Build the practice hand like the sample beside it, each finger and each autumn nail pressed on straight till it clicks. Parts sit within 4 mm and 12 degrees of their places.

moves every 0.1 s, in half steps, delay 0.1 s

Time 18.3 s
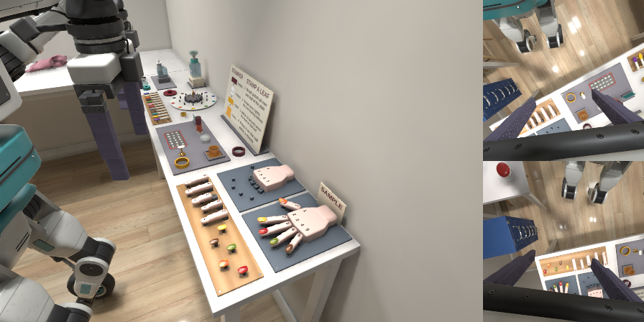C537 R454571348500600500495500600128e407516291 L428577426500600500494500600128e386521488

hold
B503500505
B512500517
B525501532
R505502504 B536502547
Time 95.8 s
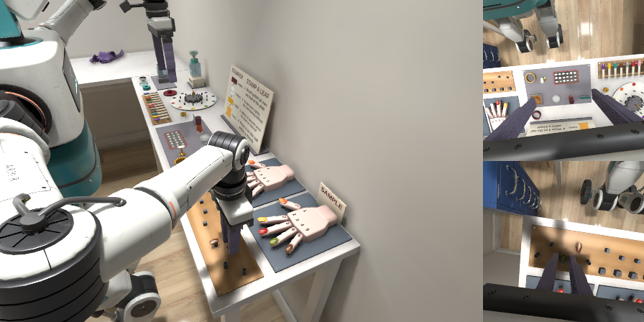C537 R496636347500600500460500591024e462553281 L442578473500600500455500589128e379521512

R500502500
hold
hold
R500500500500500500476
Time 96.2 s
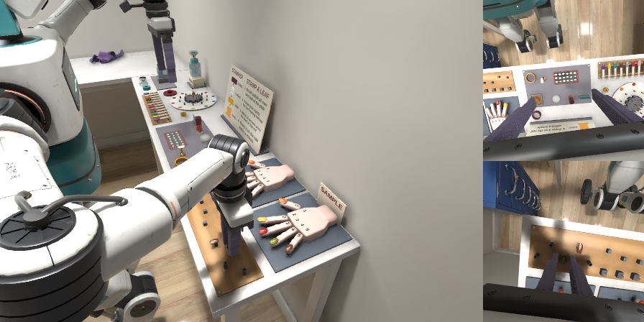C537 R496637346500600500460500591024e462553282 L442578473500600500455500589128e379521513

hold
hold
hold
hold
hold
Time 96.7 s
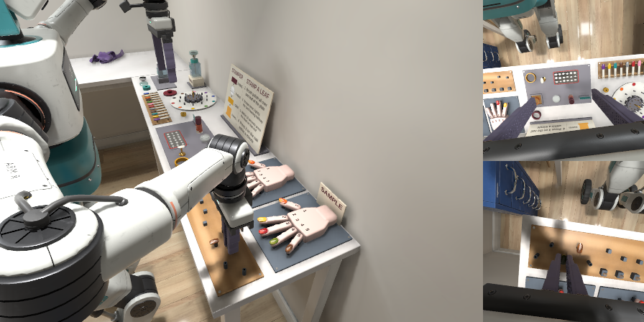C537 R496637346500600500460500591013e462553282 L442578473500600500455500589128e379521513

R500498500
R500490500
R499480503
R499466514500498500500
R502458531500494500500
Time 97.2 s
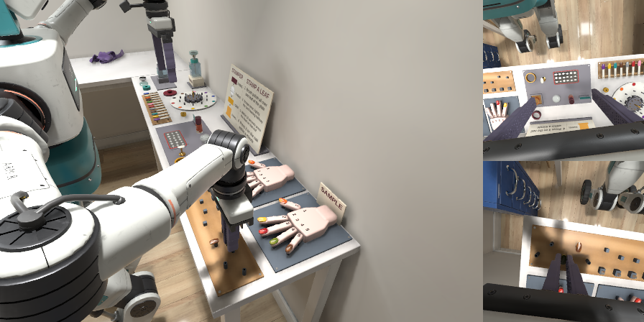C537 R496634347500600500459499591013e462552281 L442578473500600500455500589128e379521513

R504470558498492501500
R506488580498492501500e556468567
R505498590500492500500
R506498589502494499500
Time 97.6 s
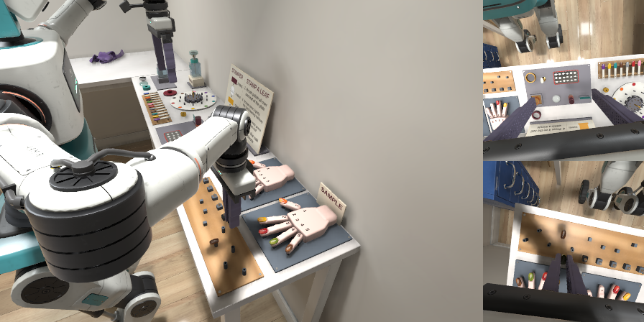C537 R497629361500600499454501589013e470548290 L442578473500600500455500589128e379521512

R504500589502494499500
R505502590502492499500
R505502590502492499500
R507504586502494499500
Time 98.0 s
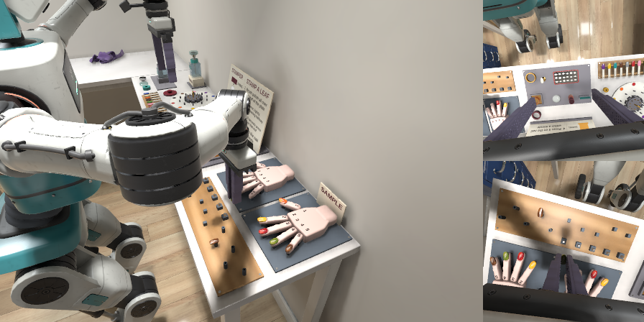C537 R498629381500600499449500586013e480544308 L442578473500600500455500589128e379522512

R511512570
R515522549
R513520525
R508514509500498500500
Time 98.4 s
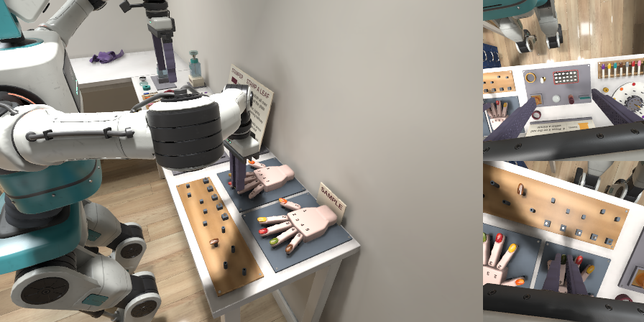C537 R501632394500600500448500585013e485545323 L442578473500600500455500589128e379522512

hold
hold
hold
R502502499
R502504499
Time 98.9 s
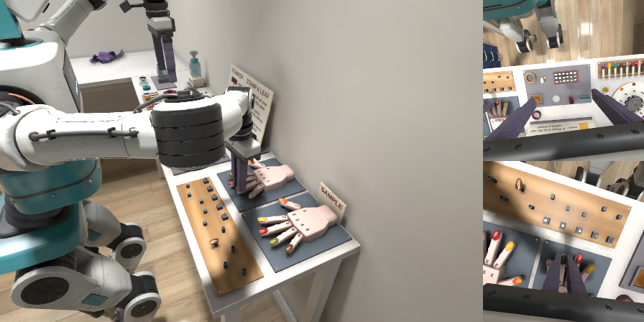C537 R501633395500600500447500585013e486546324 L442578473500600500455500589128e379522512

R500506500
R500508500
R500510500e500496500
R500512500
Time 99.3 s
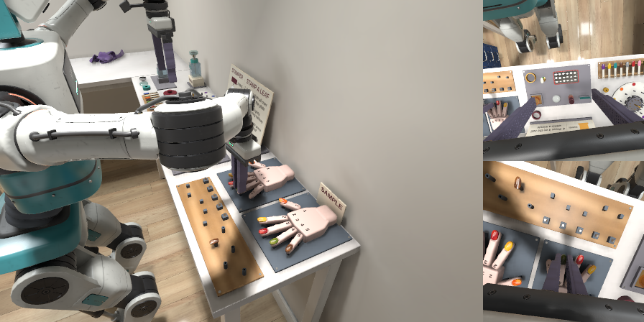C537 R502635395500600500447500585013e486547324 L442578473500600500455500589128e379522512

R500514500
R500518500
R500520500
R500516500
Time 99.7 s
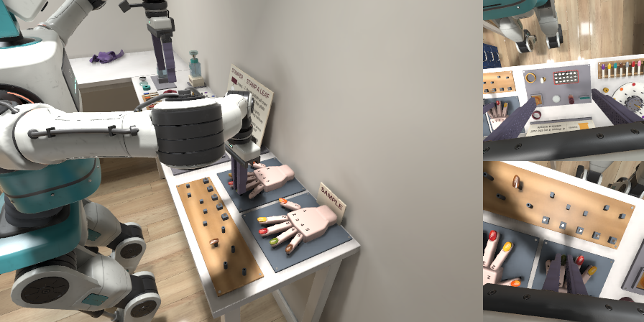C537 R501636395500600500447500585013e486546325 L441577473500600500455500589128e379521512

R500508500
R500500500
R500498500
hold
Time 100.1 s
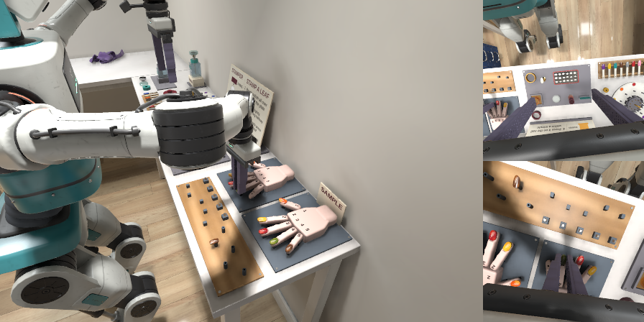C537 R501636395500600499447500585013e486546325 L442578473500600500455500589128e379522513

hold
hold
R500498500500500500511
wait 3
R500498500
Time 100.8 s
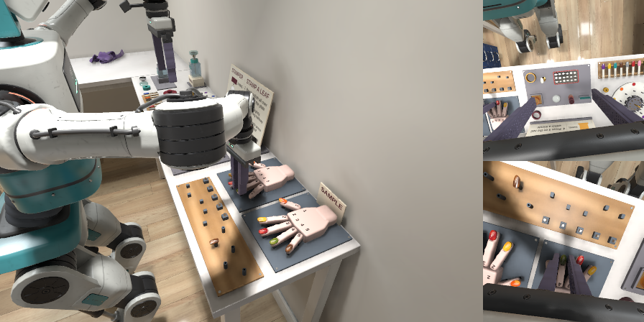C537 R501636395500600500447500585024e486546325 L442578473500600500455500589128e379521512

R500486500
R499472494500502500500
R491468473500504500500
R481472448500508500500
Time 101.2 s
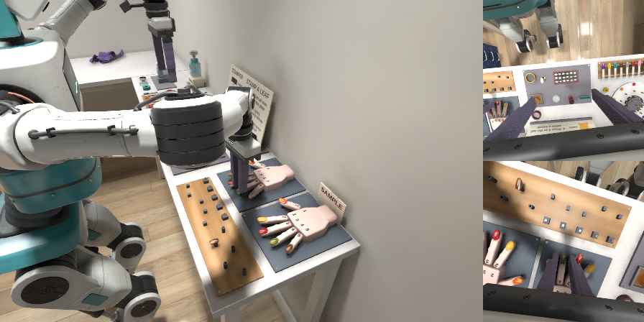C537 R501633394500600500447500585024e485545324 L442578473500600500455500589128e379521512

R472484426500510500500
R469496412500508500500
R468500407500508500500
R467500408499510503500
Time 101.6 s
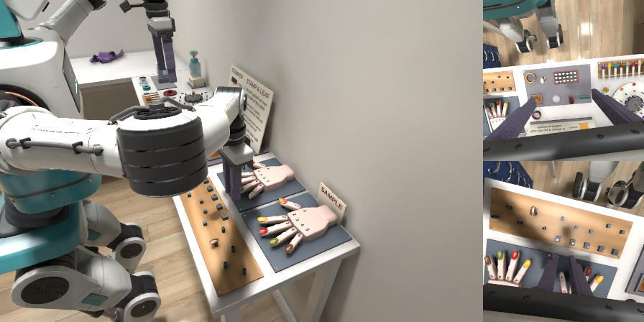C537 R496629379501600500453500588024e480544308 L442578473500600500455500589128e379521512

R468502410499510503500e446514413
R469504412498508501500e441516421
R474512425
R480520442
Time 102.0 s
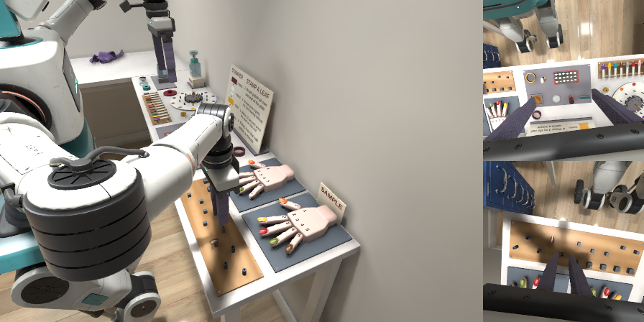C537 R489629359500600501459499591024e468548288 L442578473500600500455500589128e379522513

R489520465
R494516482
R497508495
R499502498
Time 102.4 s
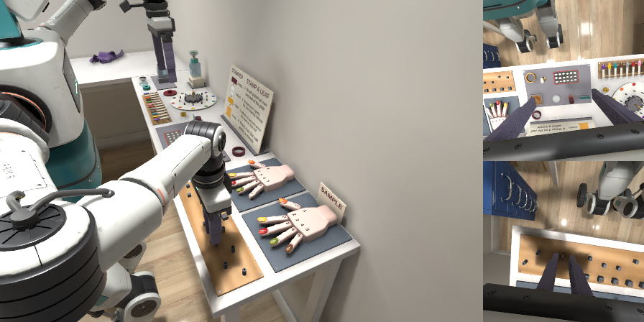C537 R486633351500600500459500591024e461552281 L442578473500600500455500589128e379522512

hold
hold
R500508500
R502516499
R502518499
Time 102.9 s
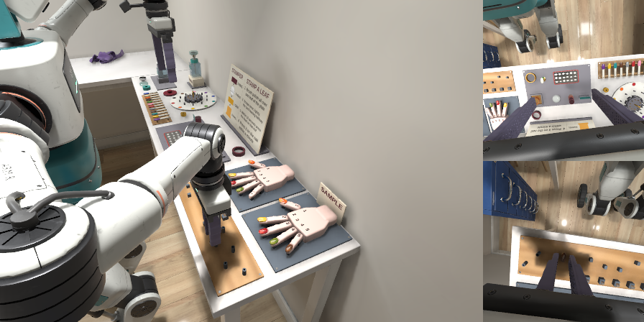C537 R486634351500600500459500591024e461552281 L442578473500600500455500589128e379522512

R500518500
hold
hold
R500500500
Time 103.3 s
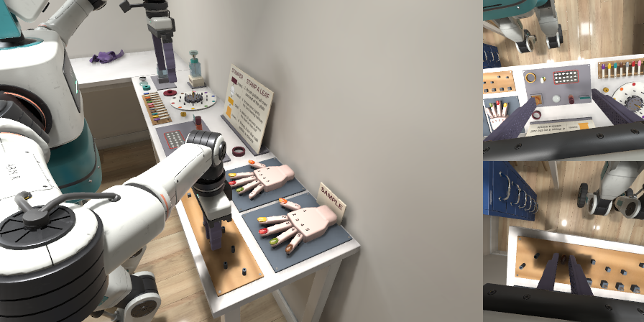C537 R486637350500600500459500591024e462553282 L442578473500600500455500589128e379522512

hold
R500500500500500500476
hold
hold
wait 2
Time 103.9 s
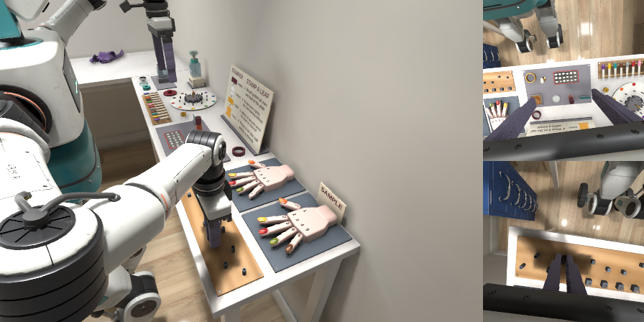C537 R486637350500600500459500591011e462553282 L442578473500600500455500589128e379522512

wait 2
R500490500
R501480502
R507466512500492500500
R515458529500482500500
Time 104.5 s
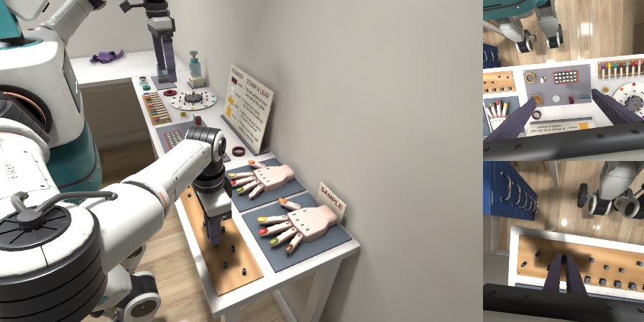C537 R486634351500600500459500591011e462552281 L442578473500600500455500589128e379522512

R527470549500478500500
R538488564500478500500
R541498569500478500500e552472569
R542500571502478499500
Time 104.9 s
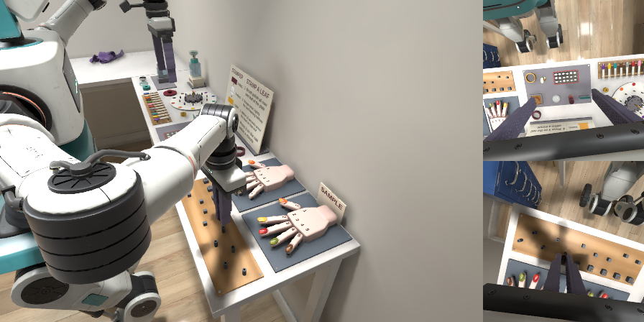C537 R492629362499600499444500583011e470548290 L442578473500600500455500589128e379522512

R543500572502478499500
R542502571502478499500
R542500571502480499500
R541502569502480499500
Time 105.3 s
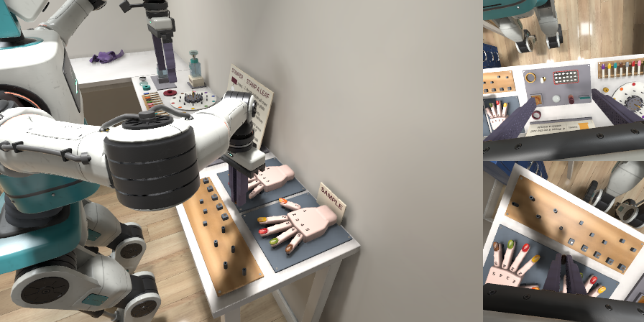C537 R502629378499600500431500572011e479544306 L442578473500600500455500589128e379521512

R535514559
R528524544501496497500
R520520525
R511512510e504500514
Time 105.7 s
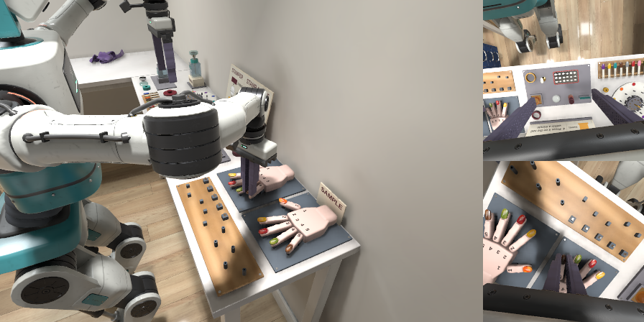C537 R509632389500600500426500567011e485546320 L442578473500600500455500589128e379521512

R504506502
hold
hold
hold
R499502498
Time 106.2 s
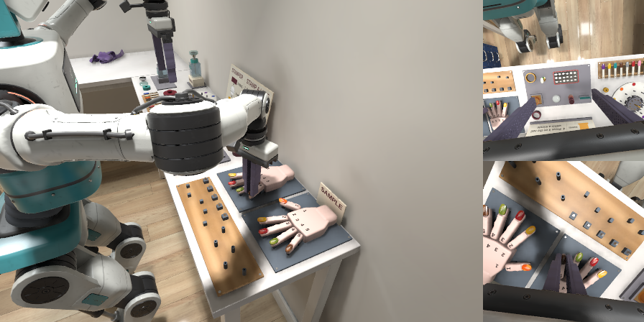C537 R510634390500600500426500567011e485546322 L442578473500600500455500589128e379521512

hold
R500506500
R500508500
R500512500
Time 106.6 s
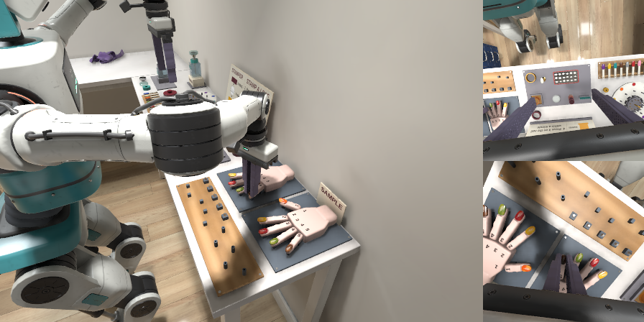C537 R510634390500600500426500567011e485546322 L442578473500600500455500589128e379521512

R500514500
R500514500
R500518500
hold
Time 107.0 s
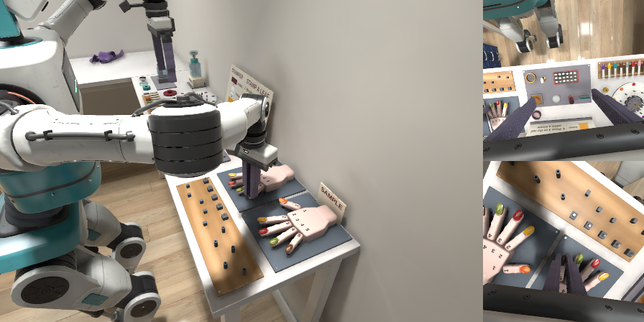C537 R510636390501600500426500567011e485547322 L441577473500600500455500589128e379521512

hold
R499508498
R499500498
R500498500
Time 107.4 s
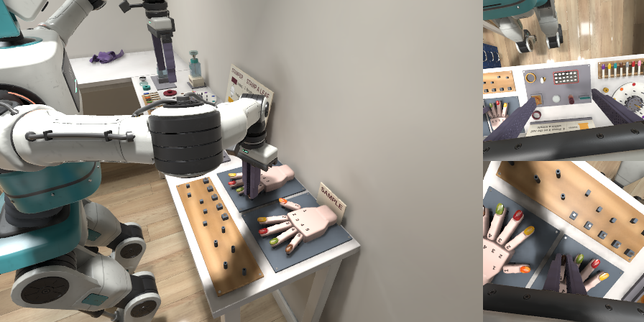C537 R510636390501600500426500567011e485547322 L442578473500600500455500589128e379521513

hold
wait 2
R500498500500500500515
hold
hold
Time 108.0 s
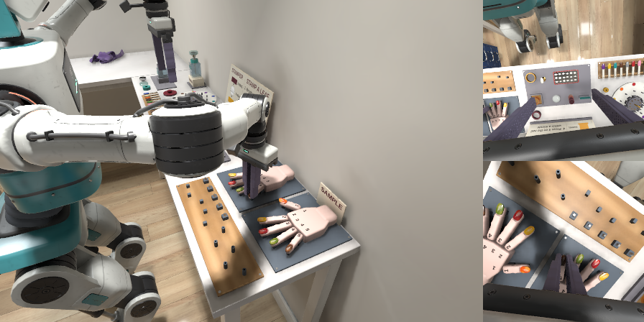C537 R510636390500600500426500567011e485547322 L442578473500600500455500589128e379521512

hold
hold
hold
hold
R500490500
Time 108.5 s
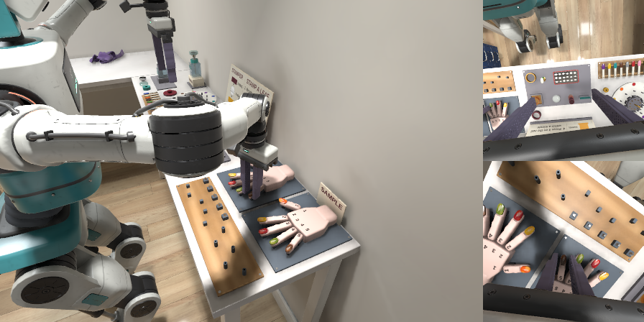C537 R510636390500600500426500567026e485547322 L442578473500600500455500589128e379521512

R500476500
R500462500
R500458500
R500472500
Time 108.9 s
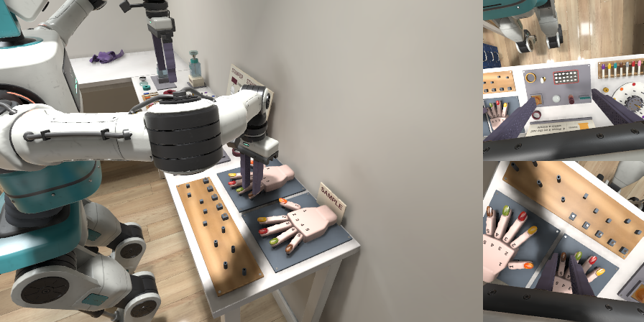C537 R510629390500600500426500567026e485545321 L442578473500600500455500589128e379521512

hold
hold
R500500500
R499496498500500500540
R497476499500500500540
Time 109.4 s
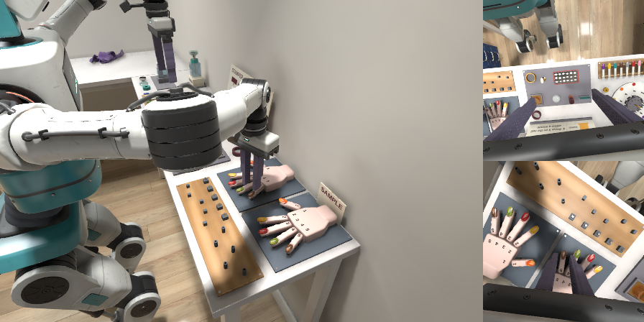C537 R510627390500600500426500567026e485544321 L442578473500600500455500589128e379521512

R492456498500500500540
R475448496500500500540e490470487
R454448493500500500540
R443454490498500501540
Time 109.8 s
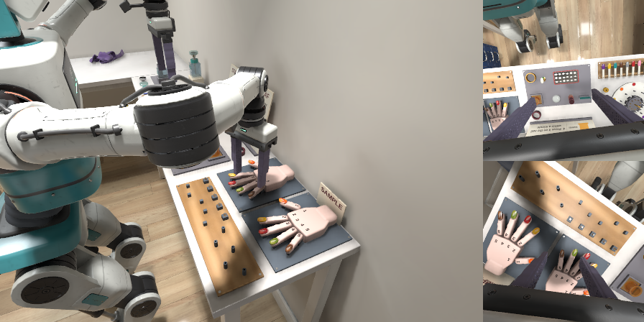C537 R507619389500600500426500567081e483540319 L442578473500600500455500589128e379521512

R440462489499500503526
R452470494
R466480494
R485490498
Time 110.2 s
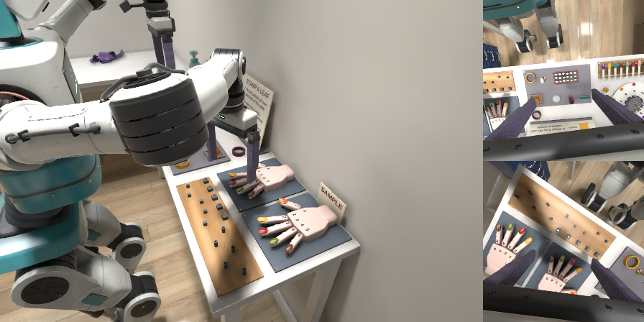C537 R495611388500600500426500567128e481536314 L442578473500600500455500589128e379521512

R495498499
R500500500500500500500
hold
hold
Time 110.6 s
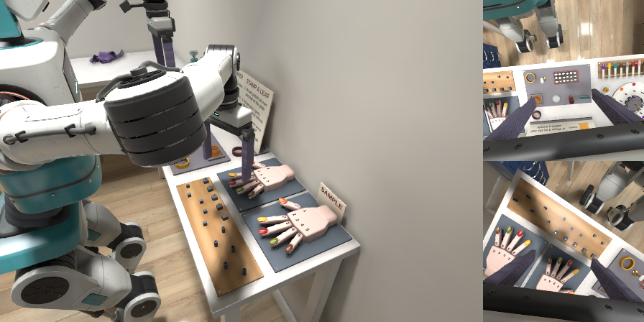C537 R493609387500600500426500567128e480536313 L442578473500600500455500589128e379521512

hold
hold
hold
hold
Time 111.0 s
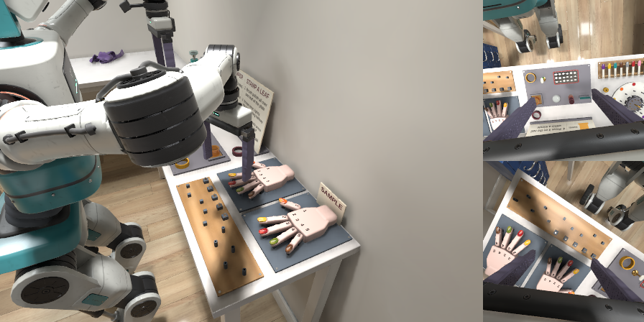C537 R493609387500600500426500567128e480536313 L442578473500600500455500589128e379521512

hold
hold
hold
hold
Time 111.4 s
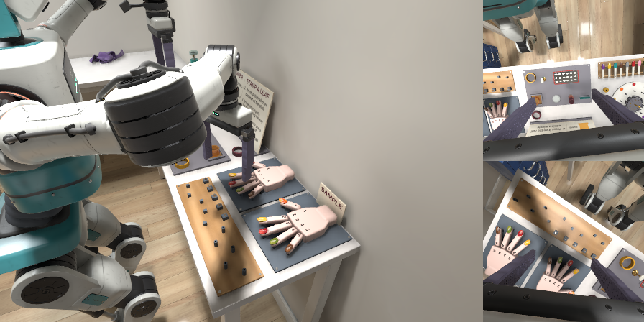C537 R493609387500600500426500567128e480536313 L442578473500600500455500589128e379521512

done
